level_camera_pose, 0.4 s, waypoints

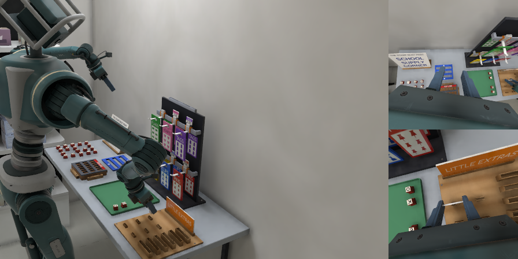R -118 814 1320, 41 86 30, 58 1 -82, 43. L -370 451 1793, 54 82 19, 34 0 -94, 40. Base. Camera 866, 2 34 94, 100 -7 0
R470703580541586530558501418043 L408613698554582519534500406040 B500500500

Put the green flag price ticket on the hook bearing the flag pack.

R468670599540587529558500418038
